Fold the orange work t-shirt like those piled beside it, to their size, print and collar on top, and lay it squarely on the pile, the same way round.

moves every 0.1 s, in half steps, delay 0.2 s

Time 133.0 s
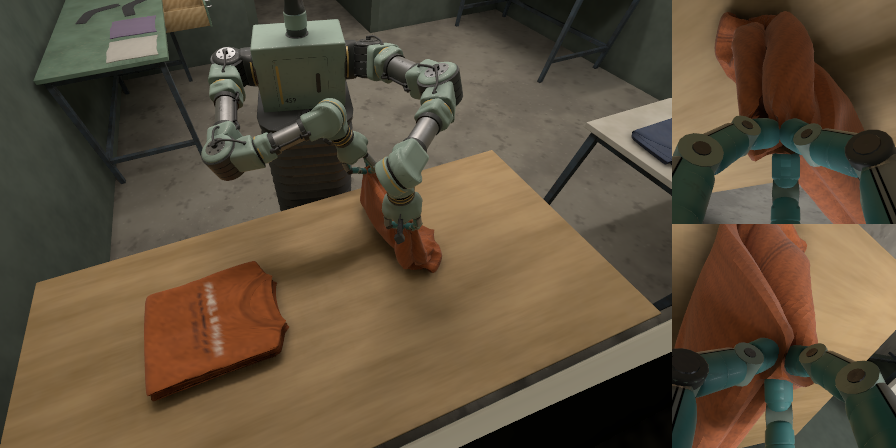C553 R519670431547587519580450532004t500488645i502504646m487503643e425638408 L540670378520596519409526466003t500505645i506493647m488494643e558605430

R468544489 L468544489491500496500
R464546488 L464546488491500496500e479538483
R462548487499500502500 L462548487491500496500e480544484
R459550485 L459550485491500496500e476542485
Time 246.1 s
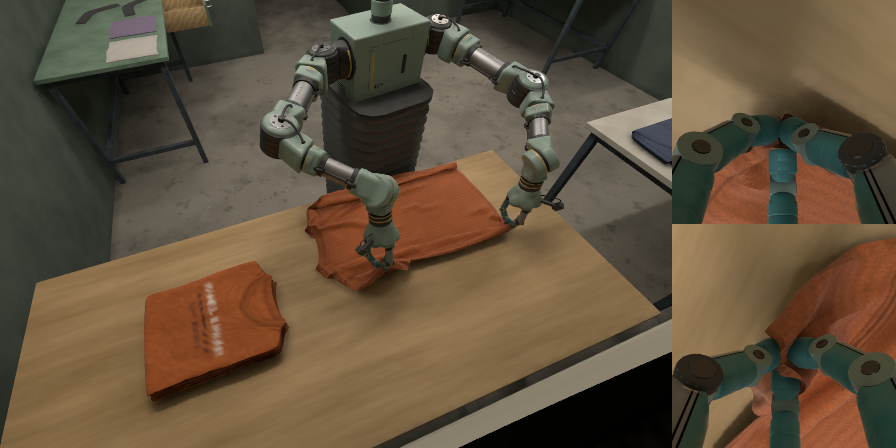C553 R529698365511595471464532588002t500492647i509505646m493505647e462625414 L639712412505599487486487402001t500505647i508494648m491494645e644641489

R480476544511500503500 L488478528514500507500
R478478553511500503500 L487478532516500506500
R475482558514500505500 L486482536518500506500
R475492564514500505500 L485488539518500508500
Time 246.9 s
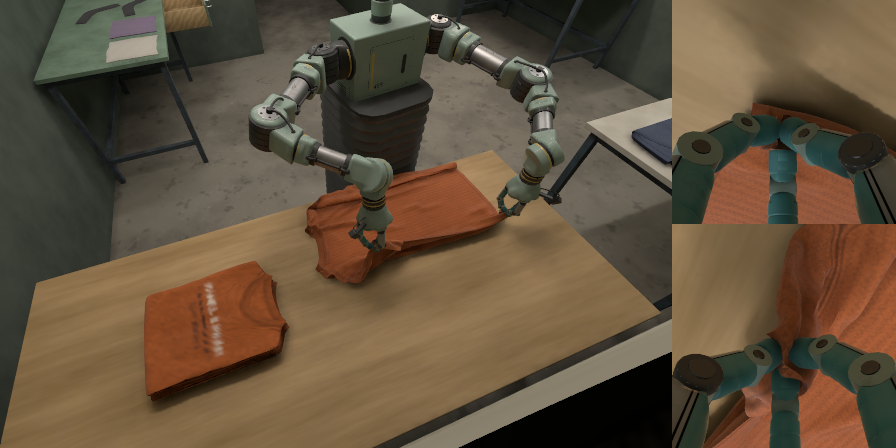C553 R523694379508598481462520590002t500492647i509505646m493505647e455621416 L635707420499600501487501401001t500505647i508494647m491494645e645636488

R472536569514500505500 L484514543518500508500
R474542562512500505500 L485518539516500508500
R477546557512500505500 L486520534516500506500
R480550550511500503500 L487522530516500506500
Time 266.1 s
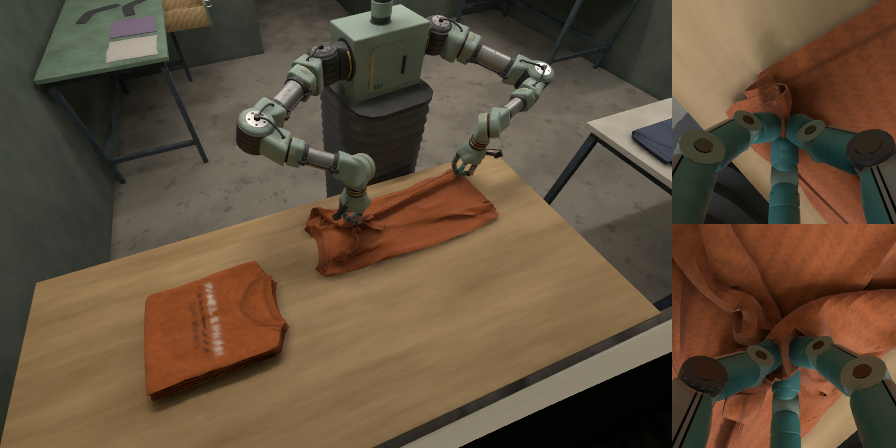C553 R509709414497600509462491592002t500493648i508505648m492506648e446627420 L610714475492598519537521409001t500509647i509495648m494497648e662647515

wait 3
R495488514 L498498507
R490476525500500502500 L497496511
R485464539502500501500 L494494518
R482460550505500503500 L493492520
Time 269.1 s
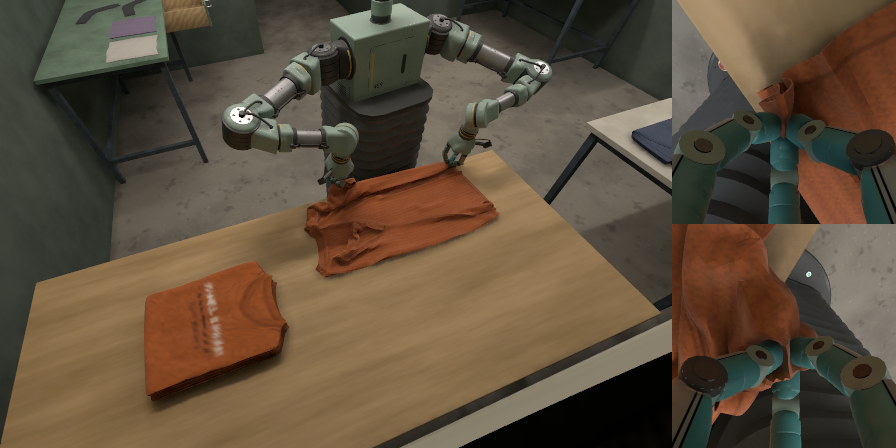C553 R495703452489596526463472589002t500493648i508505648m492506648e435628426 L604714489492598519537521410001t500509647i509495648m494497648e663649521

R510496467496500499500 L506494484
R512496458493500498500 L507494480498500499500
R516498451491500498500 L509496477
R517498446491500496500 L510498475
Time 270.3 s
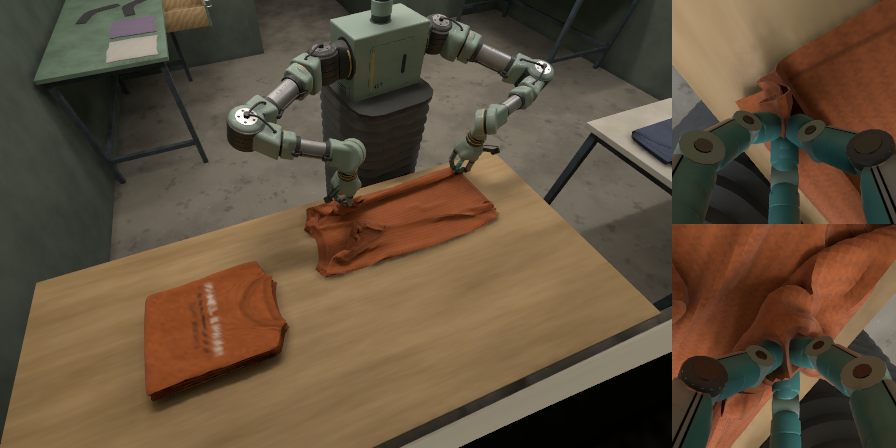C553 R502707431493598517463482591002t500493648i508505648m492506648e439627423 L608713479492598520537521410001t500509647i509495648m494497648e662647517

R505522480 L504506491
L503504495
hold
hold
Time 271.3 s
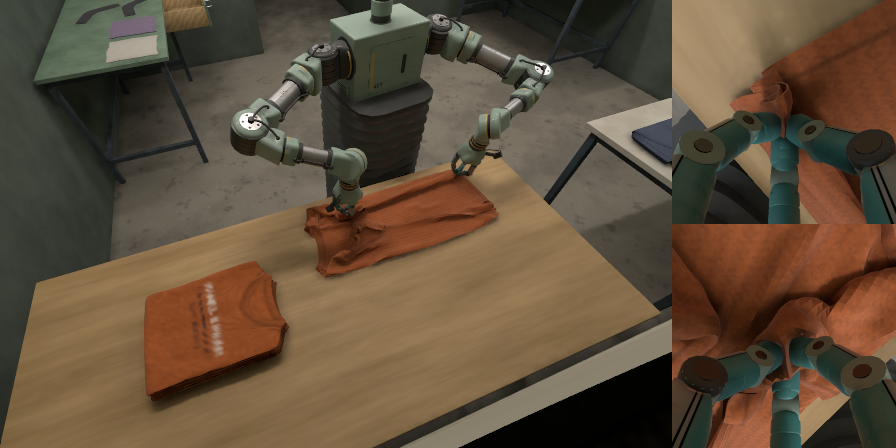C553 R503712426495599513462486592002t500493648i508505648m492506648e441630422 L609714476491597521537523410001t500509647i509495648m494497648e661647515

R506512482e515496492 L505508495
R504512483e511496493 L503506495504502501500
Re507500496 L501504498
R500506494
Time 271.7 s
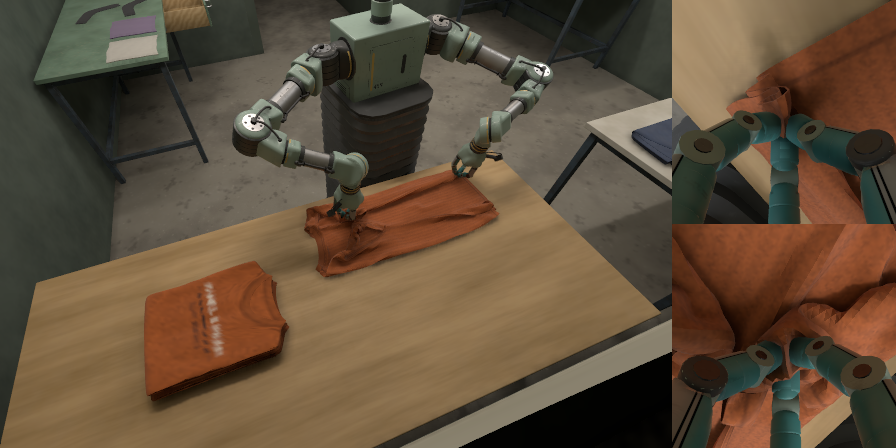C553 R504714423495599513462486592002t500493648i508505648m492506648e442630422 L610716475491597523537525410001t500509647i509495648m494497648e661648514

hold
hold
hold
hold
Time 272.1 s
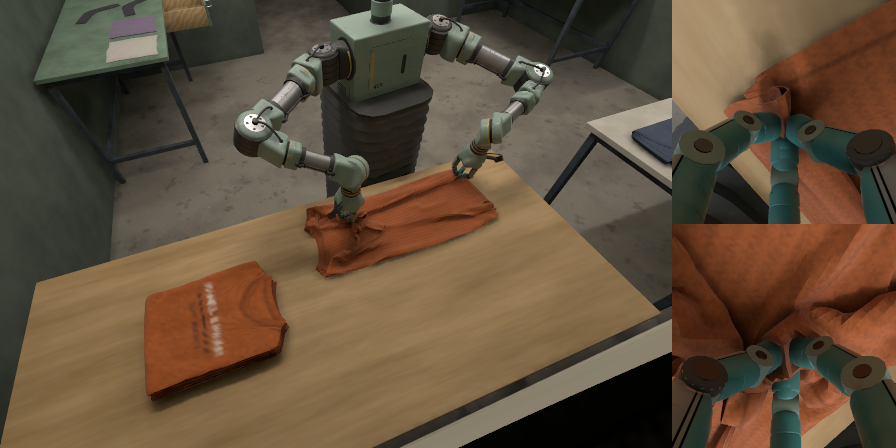C553 R504715422495599513462485592002t500493648i508505648m492506648e443629421 L610716475491597524536526410001t500509647i509495648m494497648e660648513

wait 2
Rt500528480i466480469m532480470 Lt500473481i466519469m533519468
Rt500508491i485491486m514491486 Lt500492492i484509486m514507486
Rt500485498i510505497m490505497 Lt500514498i509494497m488493497
Rt500480499i519511499m481510499 Lt500522500i518489499m479487499
Rt500474501i521513500m478512501 Lt500524501i522487500m477485500
Rt500484501i515509501m484509502 Lt500514501i515491501m483490501
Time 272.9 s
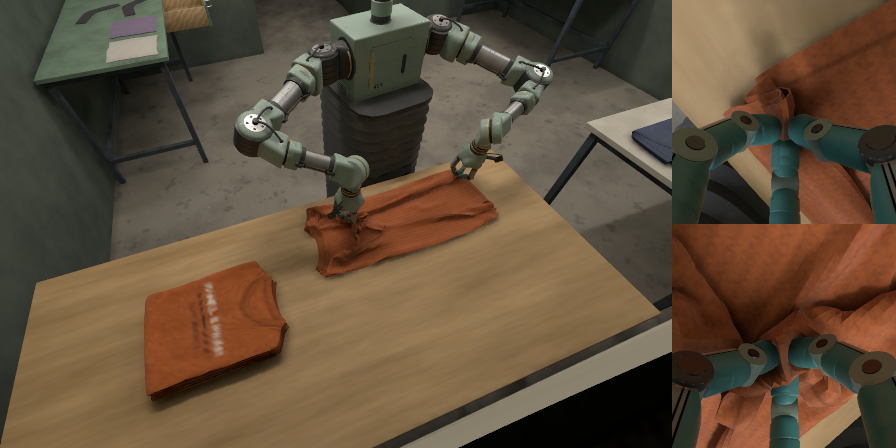C553 R504715422495599513462486592009t500486645i511506645m490506644e443630421 L610716475491597524536526410009t500515645i510494644m491496645e660648513

Rt500494500i506504500m494503500 Lt500504500i506497500m494496500
Ri501501500m499500500 Li500500501
Ri498499500m502499500 Lt500498501m501501501
Rt500507498i491495497m509495497 Lt500499500
Rt500512496i485491494m516491494 Lt500499500
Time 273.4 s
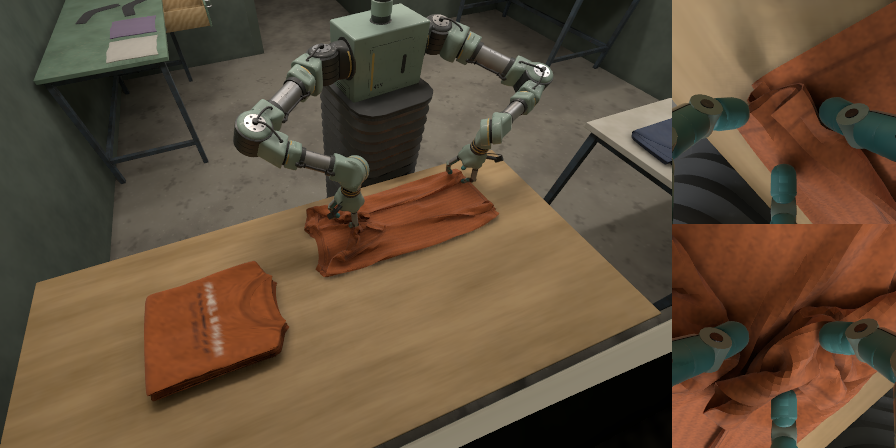C553 R504715422494599513462486592049t500467646i528516646m472516646e443630421 L610716475491597524536526410049t500533646i528484646m472483646e660648513

Rt500513496i485491494m516491494
Rt500495502i506504503m493504503
Rm488507505
R500498502 L500498500
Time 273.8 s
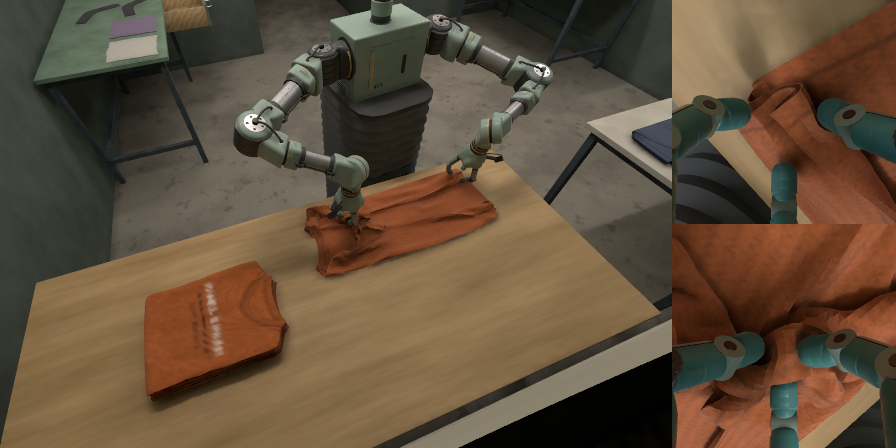C553 R504715422494599513462486592020t500479643i514508641m486508641e443630421 L610716475491597524536526410047t500532647i527484647m472484647e660648513

R502492500 L500492500
R501484498 L501484498
R501476498 L501478498
R501470496i501500500 L503470495498500499500
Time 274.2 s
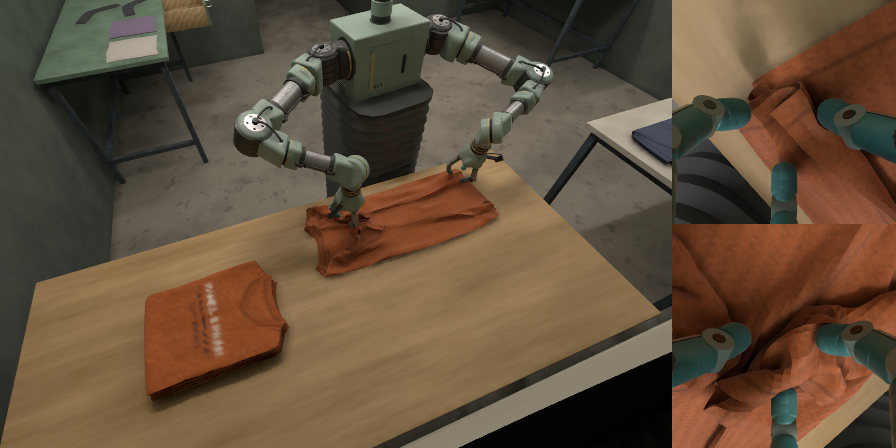C553 R504714421495599513462486592046t500468647i526516647m473516647e443629421 L610715474491597524536526410047t500532647i527484647m472484647e660647513

R501462496 L502462493495500497500
R500454492 L501452489491498496500
R496446491 L501446487489498497500
R493440489 L500440484489500497500
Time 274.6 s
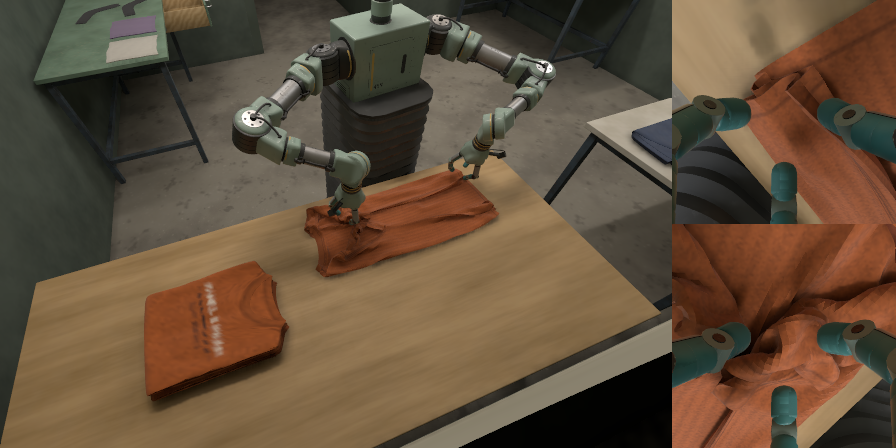C553 R505709420495599513462486592047t500468647i527516647m473516647e443627421 L611710473492597523536524410047t500532647i527484647m472484647e661645513

R489438490 L500438482488500495500
R489442490 L499442480488500495500
R490452492 L498452484491500496500
R493466496 L499466488493500498500
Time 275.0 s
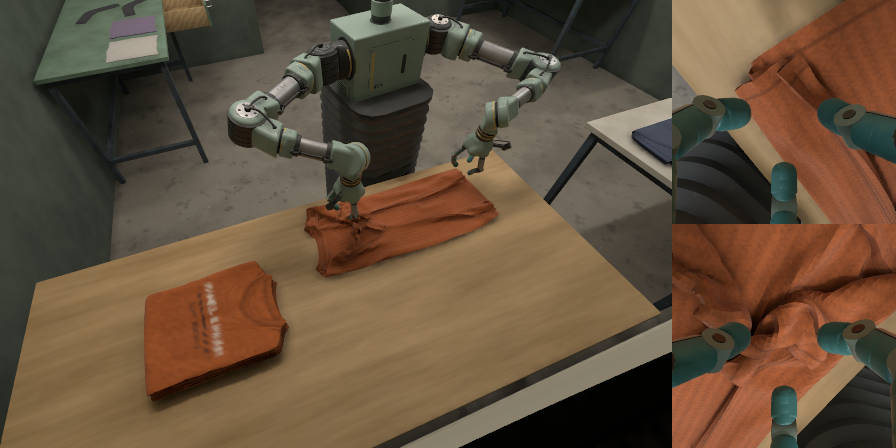C553 R504700418495599513462486592047t500468647i527516647m473516647e441623422 L611701470494598517537518409047t500532647i527484647m472484647e662639512

hold
hold
hold
hold
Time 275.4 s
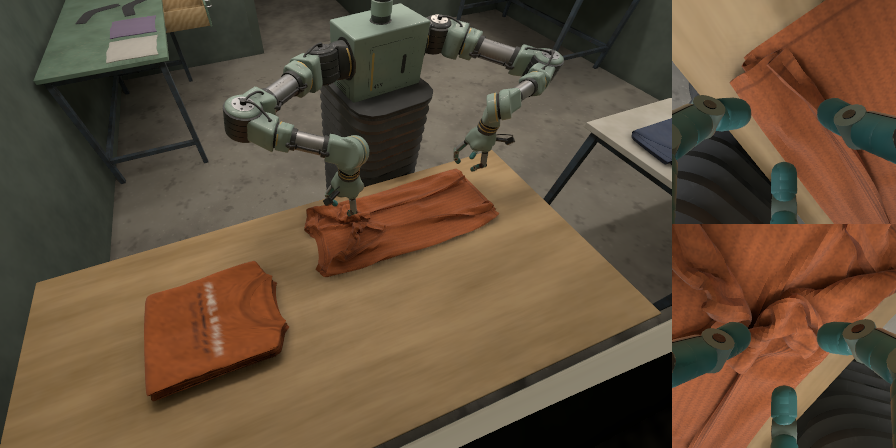C553 R503694418495599513462486592047t500468647i527516647m473516647e439620424 L611696468495599513538514408047t500532647i527484647m472484647e662635511

R500506515498500499500t500504500i496498500m503498500
R501516529495500497500t500507498i491494497m509495497
R503526545491500496500t500503500i497498500m503498500
R505534552489500497500t500508497i490494496m511494496
R506542556488500495500t500516494i481490491m519489491
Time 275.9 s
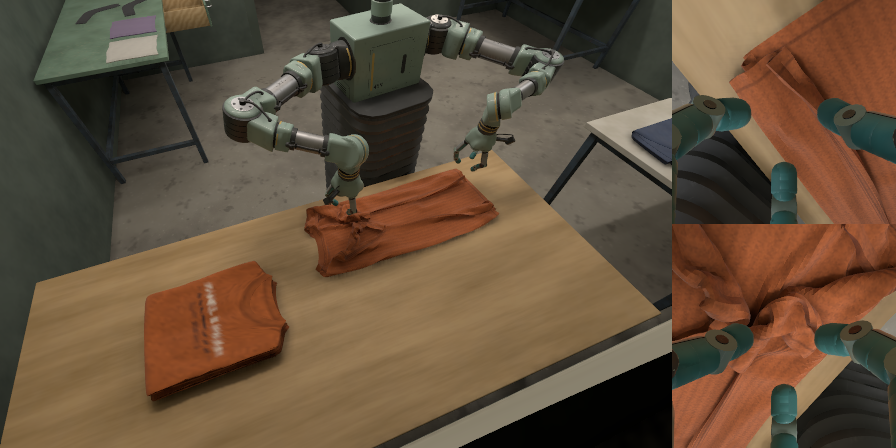C553 R503695419495599512462487592040t500472646i524514646m476514646e438620424 L611695468495599513538514408047t500532647i527484647m472484647e662635511

R506548556486500495500t500499501i502502501m497501501
R504554557486500493500
R506556556486500493500
R506558548486500493500m494504502
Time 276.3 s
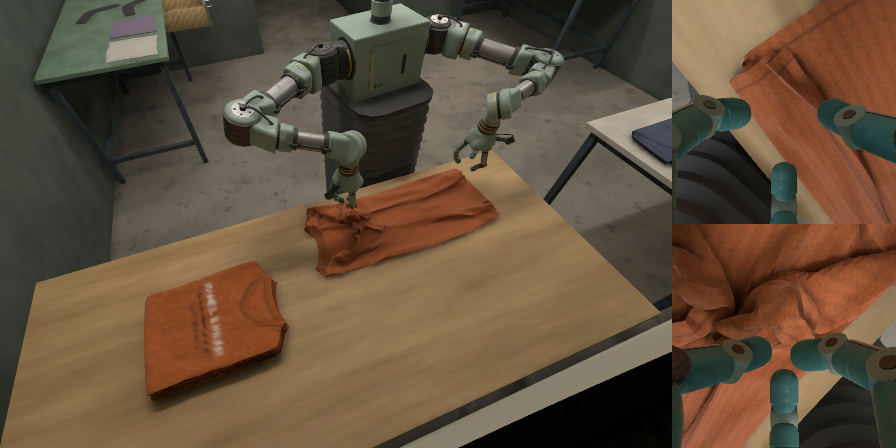C553 R504701427497600506462493592012t500483643i511507641m489506641e438624424 L611695468495599513538514408047t500532647i527484647m472484647e662635511

R505558538486500493500
R502554524486500493500i501500500e510532498
R501548514488500495500e508528498
R500534508e503514497
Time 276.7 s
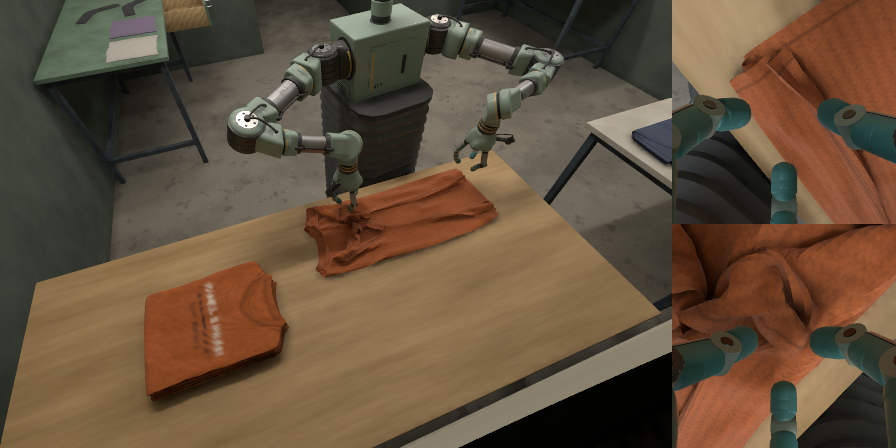C553 R504710434500600498462502593038t500473647i523514646m477513646e439630424 L611695468495599513538514408047t500532647i527484647m472484647e662635511

Re502512500
hold
hold
hold
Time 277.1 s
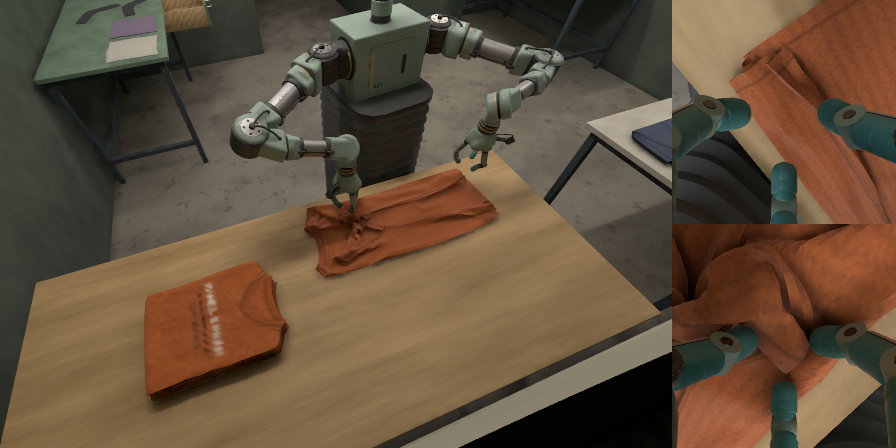C553 R505716435502600494462507592038t500473647i523513646m477514647e439633423 L611695468495599513538514408047t500532647i527484647m472484647e662635511

hold
Rt500505500i496498500m504498500
hold
Rt500505500i496498500m504497500
Rt500505500i496497500m504497500
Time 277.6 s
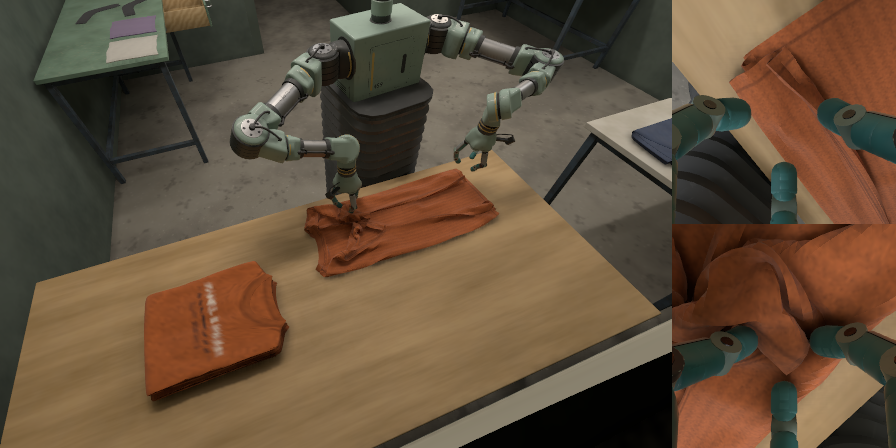C553 R505716435503600493462507592037t500474647i523513646m477513647e439634423 L611696468495599513538514408047t500532647i527484647m472484647e662635511

Rt500505500i496497500m504497500
Rt500505500i496497500m504498500
Rt500505500i496498500m505498500
Rt500505500i496498500m505498500
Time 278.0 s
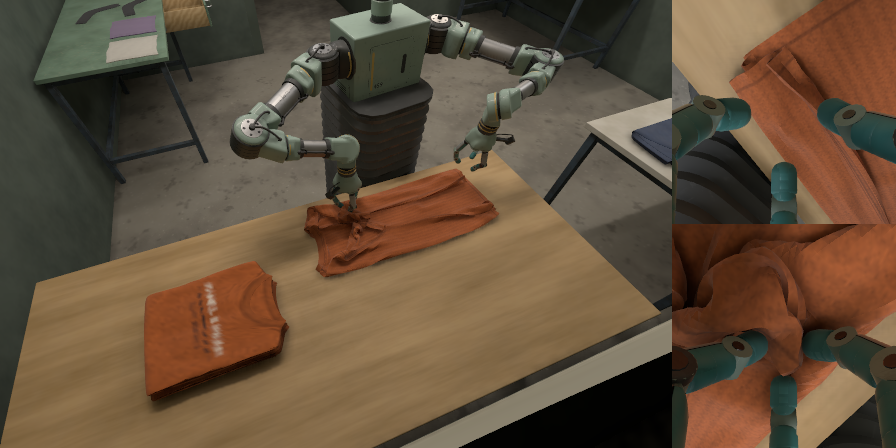C553 R505716435503600493462507592024t500481647i518510647m482510647e439634423 L611696468495599513538514408047t500532647i527484647m472484647e662635511

Rt500505500i496498500m505497500
Rt500505500i496497500m505497500
Rt500506500i496497500m505497500
Rt500506500i495497500m505497500
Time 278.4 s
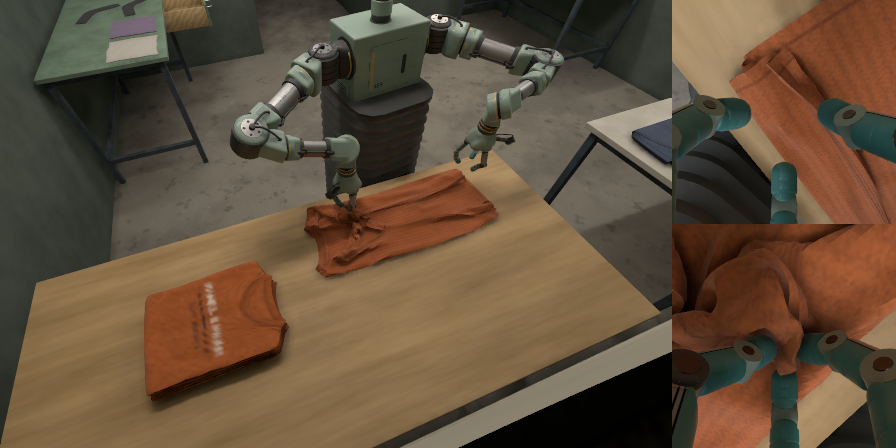C553 R505716435503600493462507592013t500487647i514508647m487508647e439634423 L611696468495599513538514408047t500532647i527484647m472484647e662635511

Rt500506500i495497500m505497500
Rt500507499i495497499m505497499
Rt500508499i494496499m506496499
Rt500503498i493495498m507495498
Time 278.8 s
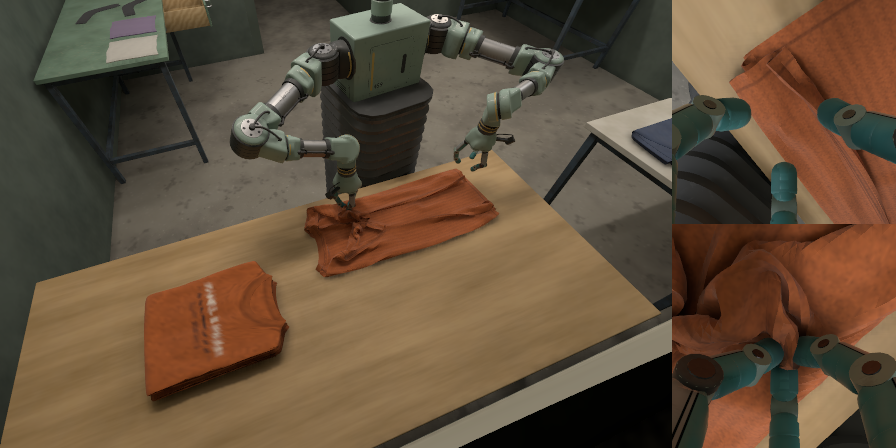C553 R505716435503600493462507592005t500491648i510506648m491505648e439634423 L611695468495599513538514408047t500532647i527484647m472484647e662635511

Rt500510495i490493494m510493494
Rt500522487i476485482m524485482
Rt500533478i465479468m535480468
Rt500535475i462477464m537478463
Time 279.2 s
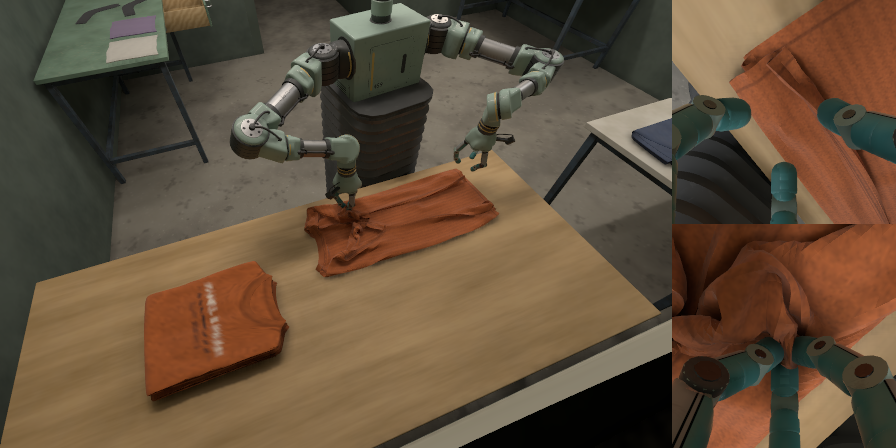C553 R505716435503600493462507592002t500492649i509506648m493505648e439634423 L611695468495599513538514408047t500532647i527484647m472484647e662635511

hold
Rm535478465
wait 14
R500484498502500500500
R499466494502500501500
R500450484504500501500
R500444475507498502500
R501446463507500502500
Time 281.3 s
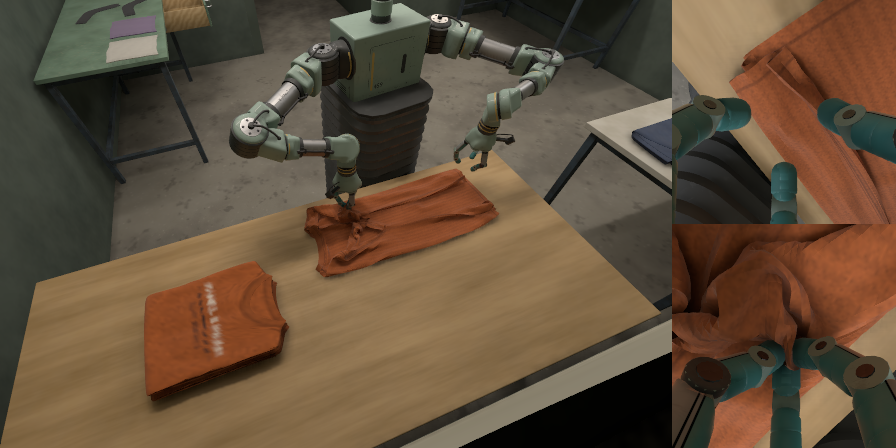C553 R505714435503600494462507592000t500493648i508506648m496504647e439633424 L611696468495599513538514408047t500532647i527484647m472484647e662635511

R501452454507500502500
R503462448507500502500e502468500 Le500502500
R503472448
R501484463
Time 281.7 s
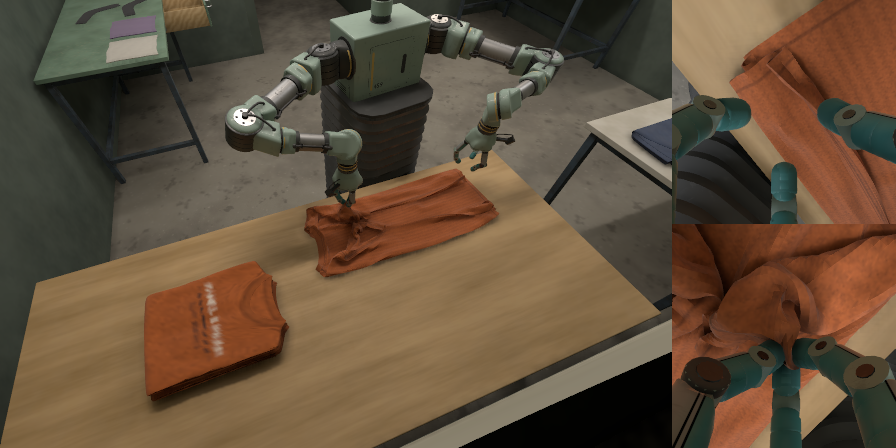C553 R505706430501600497462503592000t500493648i508507648m496504647e437627424 L611695468495599513538514408047t500532647i527484647m472484647e662635511

R501492479
hold
hold
hold
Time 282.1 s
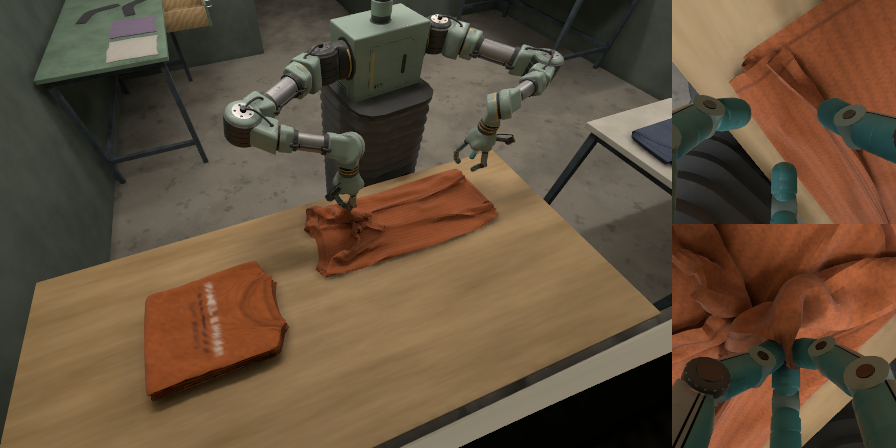C553 R505702423501600500462501592000t500494648i508507648m496504647e437624424 L611696468495599513538514408047t500532647i527484647m472484647e662635511

hold
R501500481502500501500
R505500462505500503500
R509502438507500504500
R512506425510500506500
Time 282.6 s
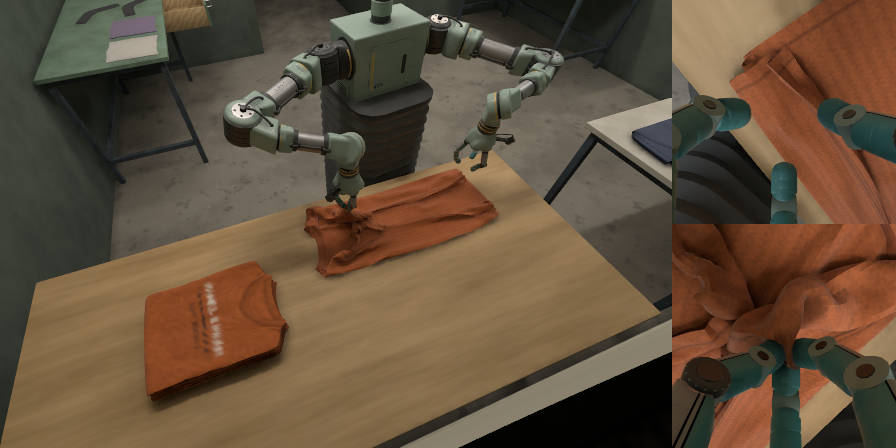C553 R505702422500600500462500592000t500494648i508507648m496504647e438624424 L611695468495599513538514408047t500532647i527484647m472484647e662635511

R513514420510500506500
R514526422509500504500
R512536431509500504500
R510540442507500502500
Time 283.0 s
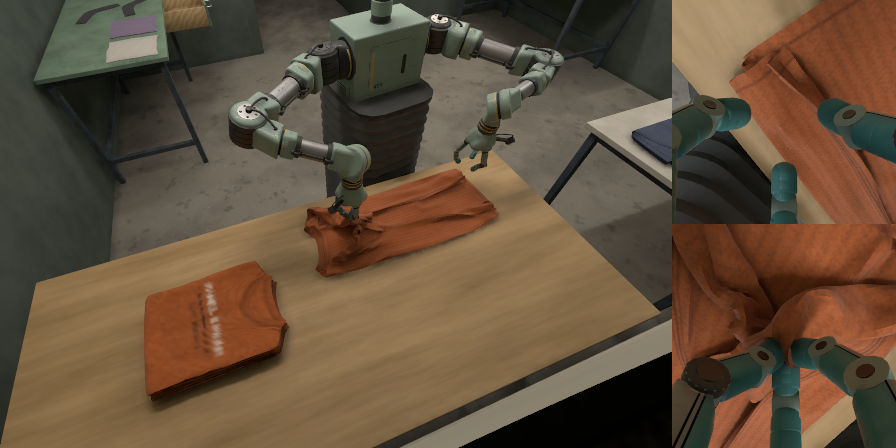C553 R507703412498600505462495592000t500494648i508507648m496504647e442624422 L611696468495599513538514408047t500532647i527484647m472484647e662635511

R509530461
hold
hold
hold
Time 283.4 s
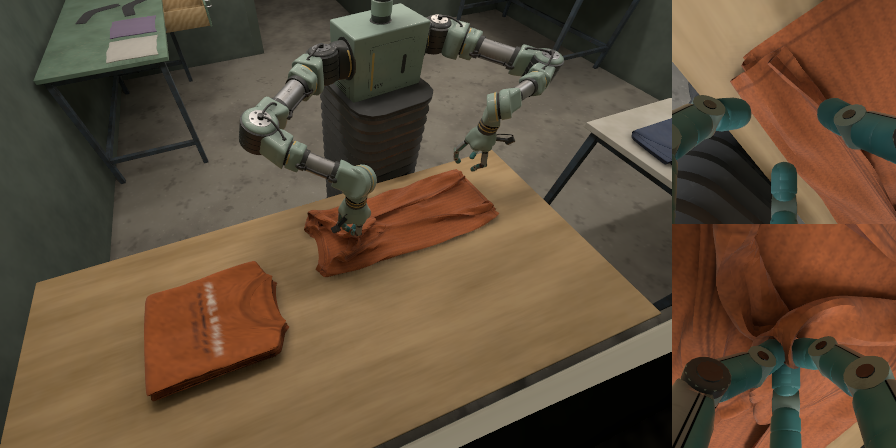C553 R508708402496599510462490592000t500494648i508507648m496504647e449626418 L611696468495599513538514408047t500532647i527484647m472484647e662635511

hold
hold
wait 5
R495494514
R490486527
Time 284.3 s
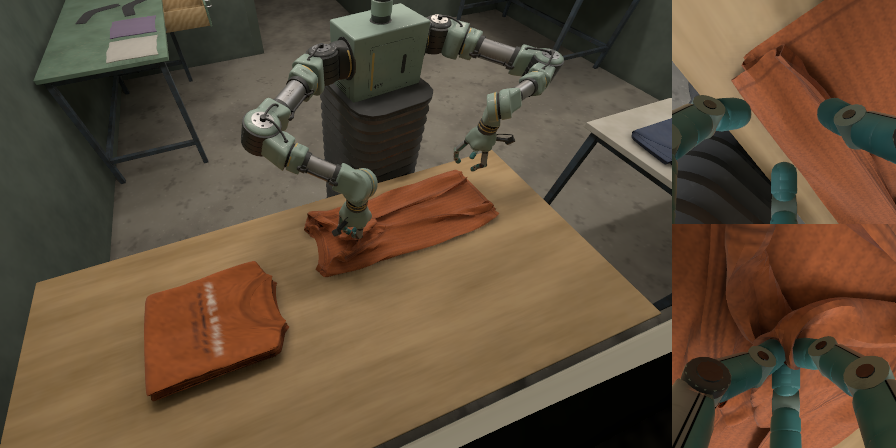C553 R509709401496599509462490592000t500494648i508507648m496504647e449626418 L611695468495599513538514408047t500532647i527484647m472484647e662635511

R485484545498500499500
R483488554496500499500
R482494558
R484498551496502499500
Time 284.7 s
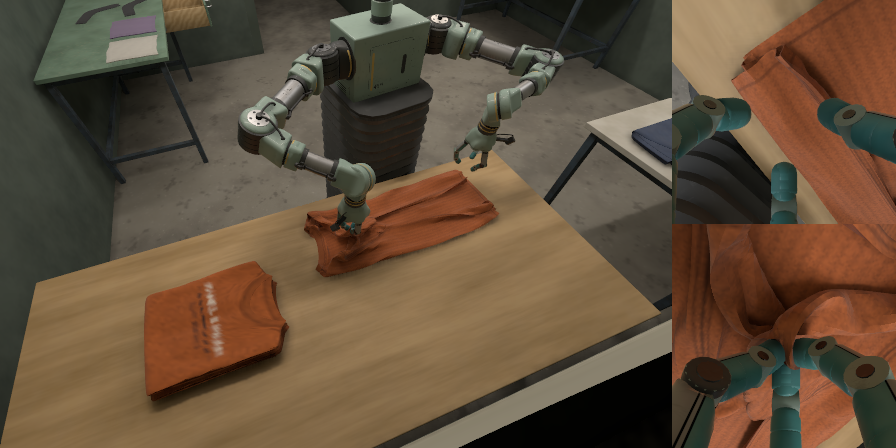C553 R507707405496600509462490592000t500494648i508507648m496504647e447626419 L611696468495599513538514408047t500532647i527484647m472484647e662635511

R487500538e480496511
R493500522
hold
hold
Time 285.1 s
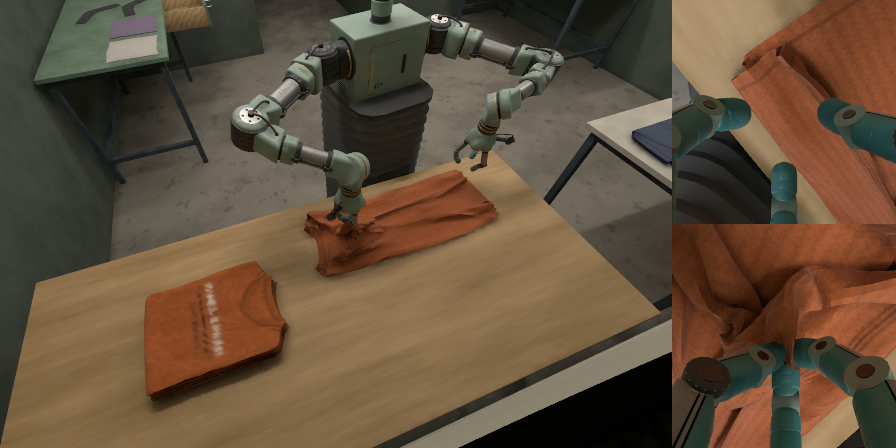C553 R505707412497600507463493592000t500494648i508507648m496504647e442626422 L611695468495599513538514408047t500532647i527484647m472484647e662635511

hold
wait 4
R501504489502498500500
R504506476504498501500
R508514465507498502500
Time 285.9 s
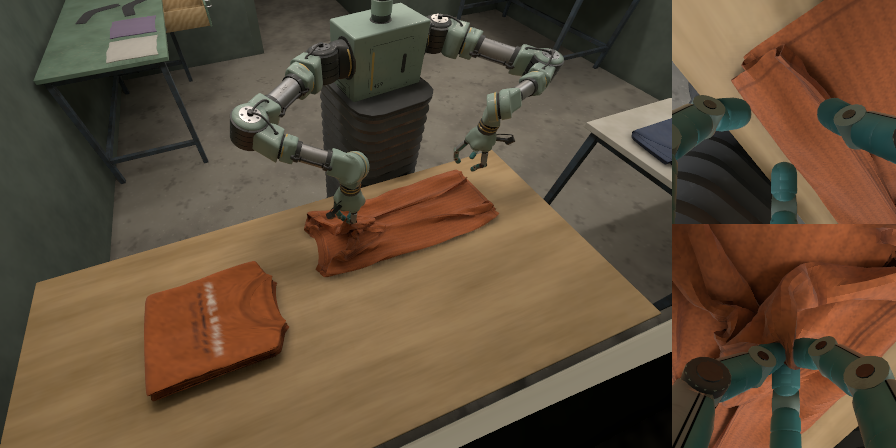C553 R505707412497600507463493593000t500494648i508507648m496504647e442625422 L611696468495599513538514408047t500532647i527484647m472484647e662635511

R509520461509498502500
R507526463509500502500
R505528470507500502500
R503522481
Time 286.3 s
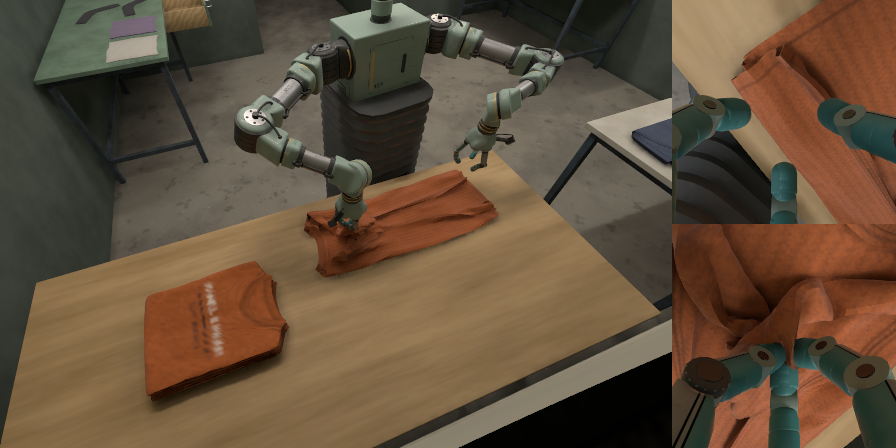C553 R506709407496599511462489592000t500494648i508507648m495503647e445626420 L611696468495599513538514408047t500532647i527484647m472484647e662635511

hold
hold
hold
hold
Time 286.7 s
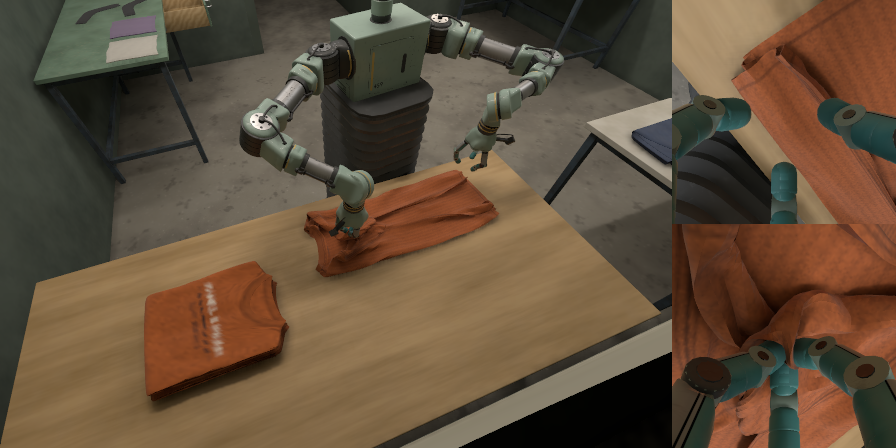C553 R506712404495599513462486591000t500494648i508507648m495503647e448627419 L611696468495599513538514408047t500532647i527484647m472484647e662635511

Rt500532476i463477465m534480466
Rt500520485i474483478m523487479
Rt500493497i498497493m498501494
Rt500476500i516508498m480512499
Rt500478499i520511499m476515501
Rt500479500i521512501m476516503
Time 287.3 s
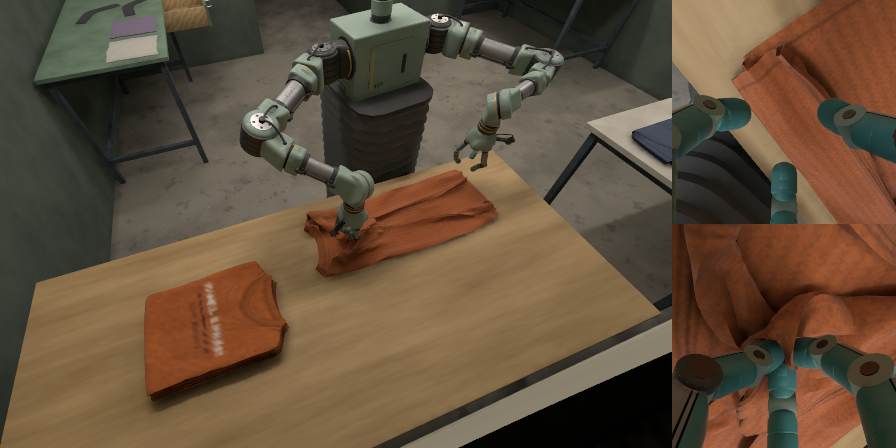C553 R506712404495599513462486591002t500491646i510506646m494502644e448627419 L611696468495599513538514408047t500532647i527484647m472484647e662635511

Rt500492499i510506501m489507501
Rt500497500i502501500m497502500
Rt500501500i499499500m501499500
Rt500508498i491495497m510494497
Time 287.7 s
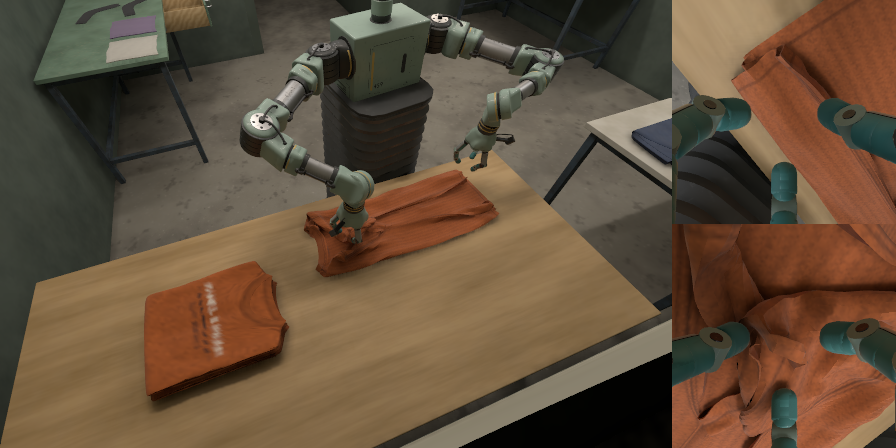C553 R506712404495599513462486591050t500467646i529517646m471517646e448627419 L611696468495599513538514408047t500532647i527484647m472484647e662635511

Rt500514496i483490494m518490494
Rt500516495i481489493m520489492
Rt500509498i490494497m510494497
Rt500502501i499499501m501499501
Ri504502504m496502504
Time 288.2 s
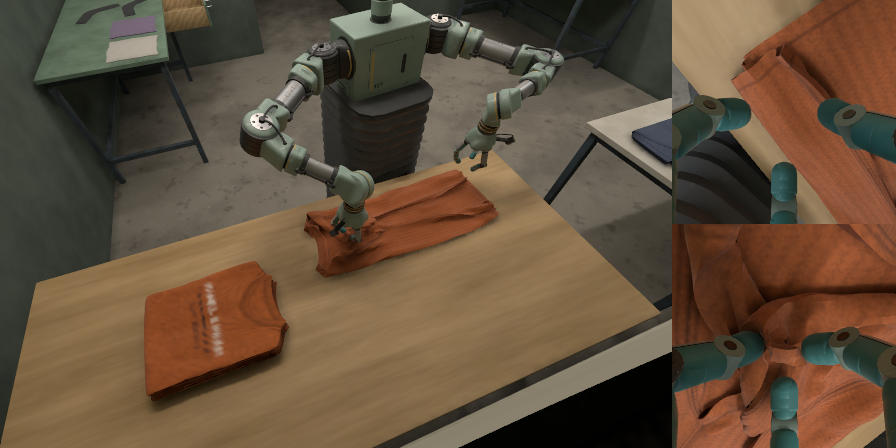C553 R506712404495599513462486591020t500480643i515509642m486509642e448627419 L611696468495599513538514408047t500532647i527484647m472484647e662635511

R500496500t500498502i505503503m495502503
R501490498t500498502i504502503m496502503
R501480498i503502502m497502502
R501474498i503502502m497502502
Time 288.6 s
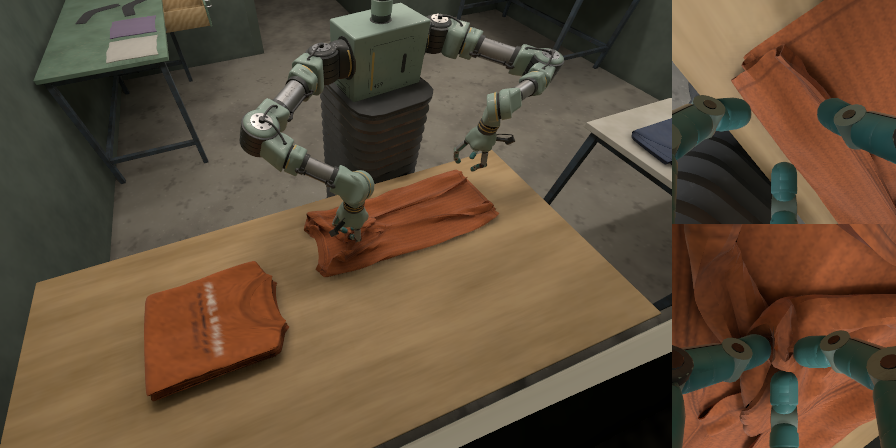C553 R506712404495599513462486591018t500482644i514508643m486508643e448627419 L611696468495599513538514408047t500532647i527484647m472484647e662635511

R498462500
R492454502498500499500t500490501i509505501m490506501
R482446502495500497500t500488501i510506501m490506501
R470442503493500498500
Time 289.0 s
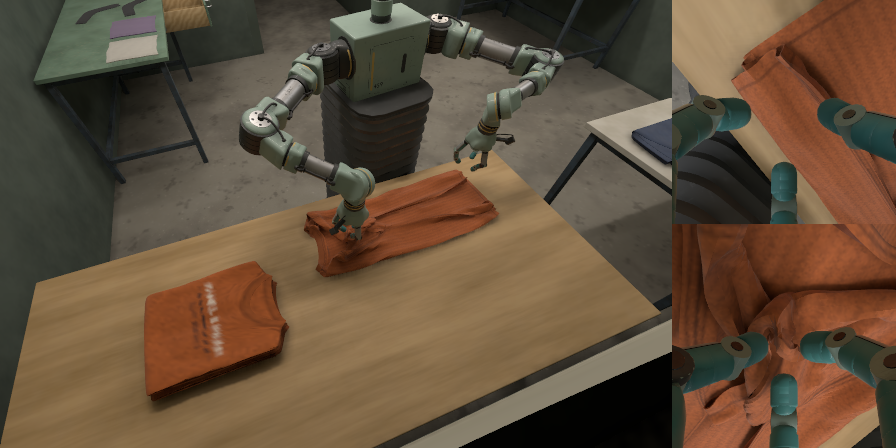C553 R507708403495599513462486591024t500480645i518510646m483510645e448626419 L611696468495599513538514408047t500532647i527484647m472484647e662635511

R462440503491500498500
R456442507491500496500
R456452507491500496500
R459464508
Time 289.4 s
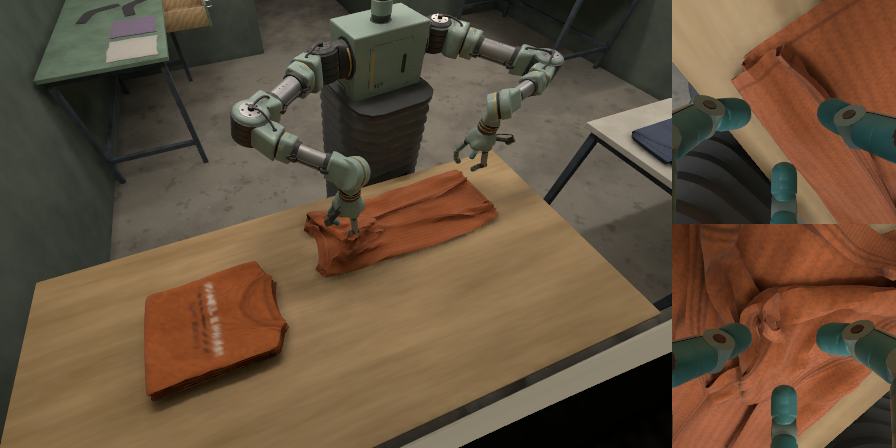C553 R503699403496599510462490592046t500469647i527516647m473515646e442621422 L611695468495599513538514408047t500532647i527484647m472484647e662635511

R473478507496500499500
hold
R495496503
hold
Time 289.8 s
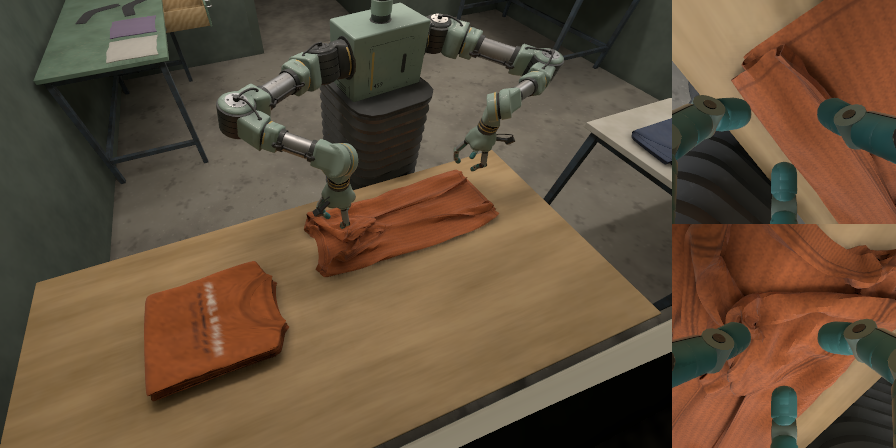C553 R497693404498600505462494592047t500468647i528516647m473516646e434619426 L611695468495599513538514408047t500532647i527484647m472484647e662635511

hold
R493502504500508500500 L498500492500506500500
R489504507500516500500 L496500483498512500500
R484504510500524500500 L495502472496518501500
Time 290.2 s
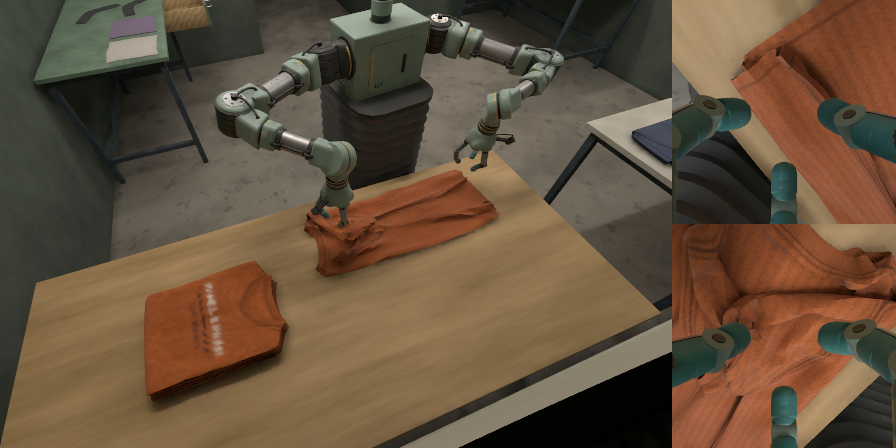C553 R496692404498600505462495592047t500468647i528516647m473516646e434619427 L611696468495599513537514408047t500532647i527484647m472484647e662635511

R483506513500528500500 L494502468496522501500
R481506513500532500500 L493504465496526499500
R477506516502536500500 L492504461496528499500
R475506517502538500500 L491504455494530500500
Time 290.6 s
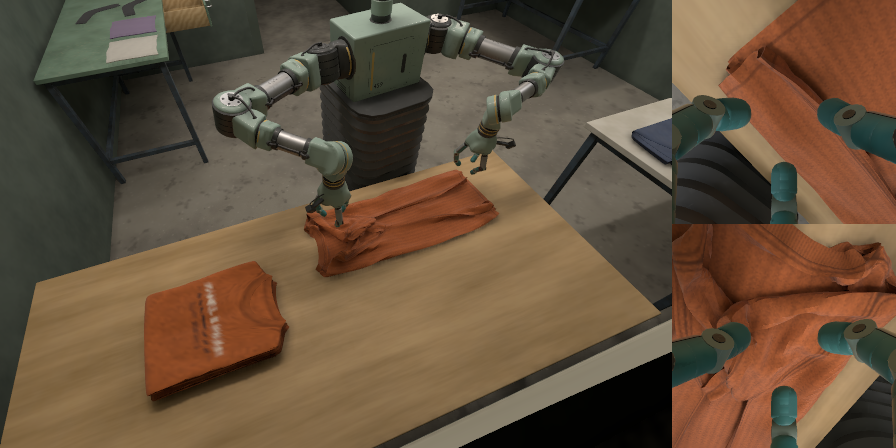C553 R494693405499600505474494596047t500468647i528516647m473516646e432620428 L610696464496599512529513405047t500532647i527484647m472484647e660634509

R474508519502542501500 L490502451494532501500
R474508519502544501500 L489502449494534500500
R472508519502546501500 L489504449494536500500
R470508520500548502500 L491504447494536500500
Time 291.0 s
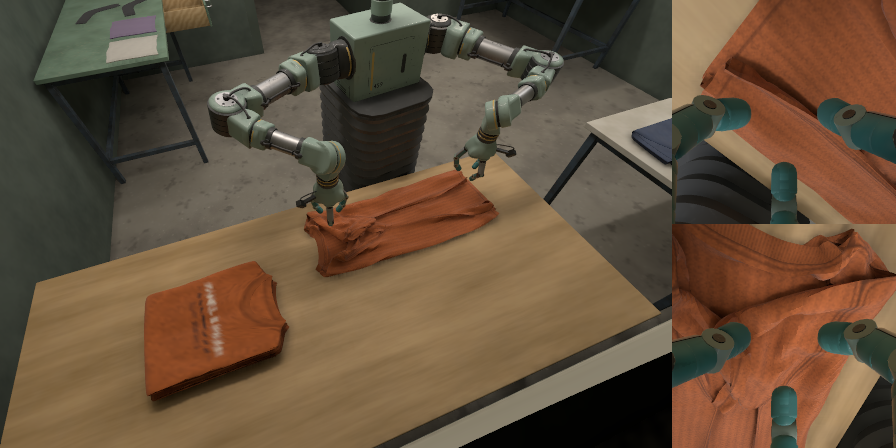C553 R490694408500600507494493600047t500468647i528516647m473516646e428621431 L609696456498599510513510401047t500532647i527484647m472484647e657633503

R470508520500548502500 L490504445494538500500
R470508520502550501500 L490504443494538500500
R470510522502550501500 L489504441494540500500
R468510522502550501500 L487504441493540498500
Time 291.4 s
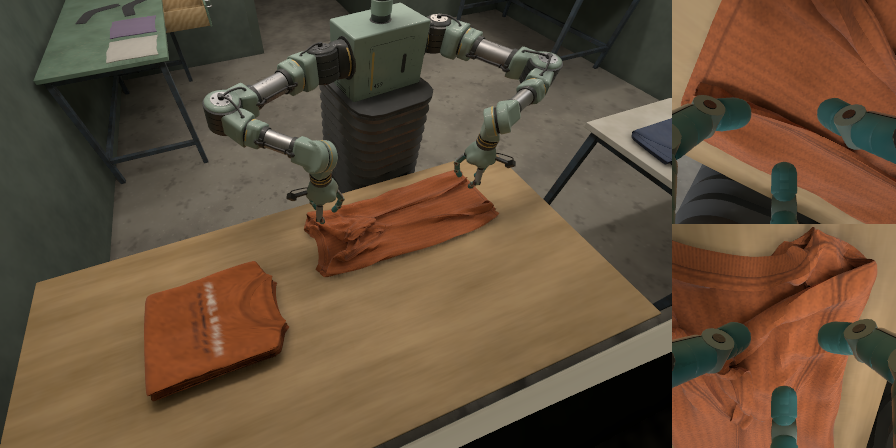C553 R486695410501600507520493598047t500468647i528516647m473516646e423623435 L607696447500600507493507401047t500532647i527484647m472484647e653631497

R468510522503550503500 L487504441495540497500
R468508520503552503500 L490504443495540497500
R468508520503552503500 L490502443495538497500
R470508520502550501500 L490502443495538497500
